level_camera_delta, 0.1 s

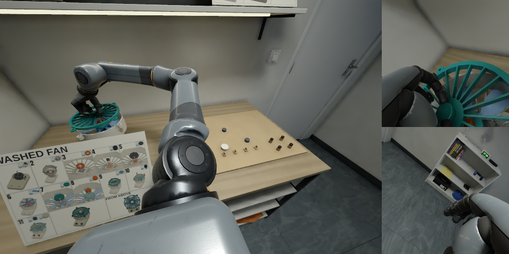R 439 284 -252, 0 100 0, 97 0 25, 96, tips 17 -13 122, 29 106 123, 6 107 125, -18 107 121. L -461 341 508, 0 100 1, 99 0 -17, 11, tips 17 -27 107, 26 -64 109, 6 -45 63, -13 -42 57. Base. Head 76 40. Camera 551, 0 64 77, 100 0 0

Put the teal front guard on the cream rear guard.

R500500500t500500500i500500500r500500500 L501510501500496503489t500496499i499506497m500500500r500500500 B500500500
